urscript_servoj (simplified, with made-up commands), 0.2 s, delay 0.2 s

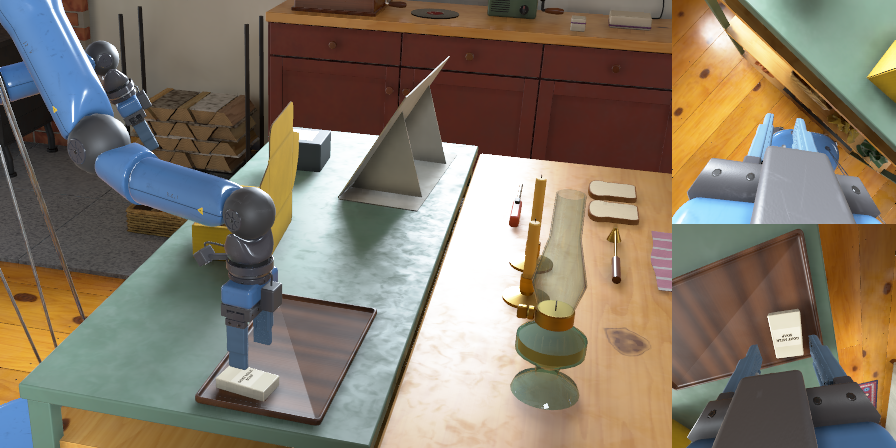R joints 55 28 63 0 -91 -14, 383 -640 73, 0 0 -100, -65 -76 0, 69. L joints 8 -29 130 4 -76 -8, 351 241 118, 43 0 -90, 0 -100 0, 30. Torso joints 768. Base. Camera 106 -1846 819, 29 87 -40, 95 -31 3
right: servoj([0.9515, 0.4905, 1.0934, -0.0002, -1.5826, -0.2422])
right: rq_move(68)
left: servoj([0.1445, -0.4984, 2.2625, 0.0653, -1.3279, -0.1472])
left: rq_move(174)
set_torso([0.768])
set_base([0.000, 0.000, 0.0000])

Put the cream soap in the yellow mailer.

right: servoj([0.9531, 0.4914, 0.9977, -0.0008, -1.4870, -0.2121])
left: servoj([0.1462, -0.4983, 2.2623, 0.0663, -1.3278, -0.1488])
set_base([0.000, 0.000, 0.0001])
